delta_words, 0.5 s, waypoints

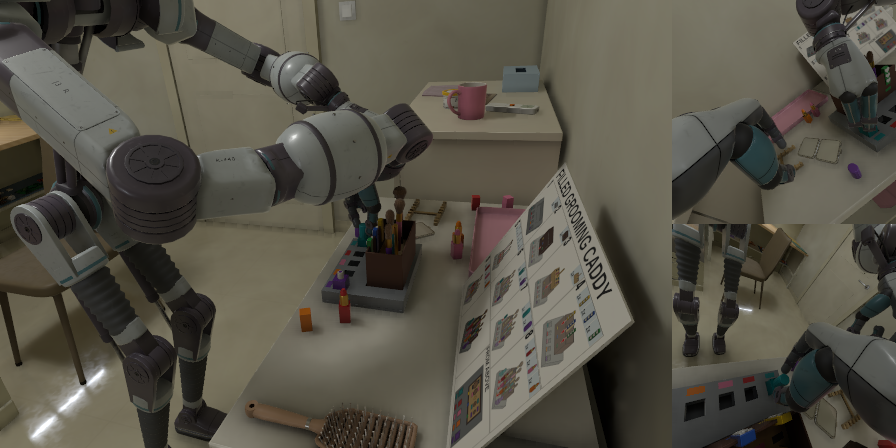R 29 447 916, 0 100 0, -53 0 85, 14, tips 21 34 153, 23 82 155, 9 55 92. L 73 374 1094, 20 97 -11, -86 23 46, 18, tips 21 -31 153, 23 -84 154, 9 -54 93. Base. Camera 528, -3 44 90, 100 7 0

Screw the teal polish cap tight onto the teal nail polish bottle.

R right 0 tipaway 0 close 6t500503500i500495500m500500499 L right 0t500501500i499500500m500500500 B500500500
